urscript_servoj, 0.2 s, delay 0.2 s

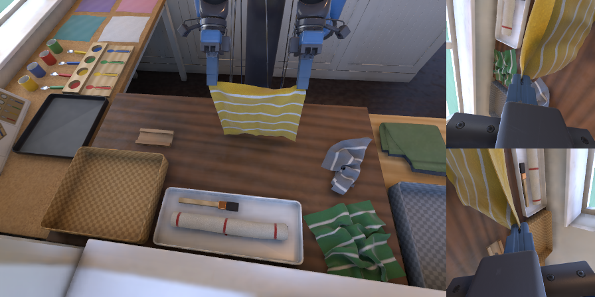R joints -18 -4 145 -12 -98 -79, 460 -139 1095, 69 1 -73, 73 1 69, 2. L joints -26 -3 143 -18 -100 -73, 457 108 1095, 69 1 -73, -73 -1 -69, 2. Torso joints 736. Base. Camera 916 -19 1540, -47 -12 -87, -13 99 -6
servoj([-0.3200, -0.0754, 2.5280, -0.2143, -1.7177, -1.3796]) # right
rq_move(250) # right
servoj([-0.4529, -0.0457, 2.4997, -0.3167, -1.7461, -1.2729]) # left
rq_move(248) # left
set_torso([0.736])
set_base([0.000, 0.000, 0.0000])

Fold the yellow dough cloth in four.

servoj([-0.2771, -0.0303, 2.4138, -0.1714, -1.6864, -1.3894]) # right
rq_move(255) # right
servoj([-0.3990, -0.0076, 2.3904, -0.2643, -1.7070, -1.2817]) # left
rq_move(255) # left
set_base([0.000, 0.000, 0.0004])
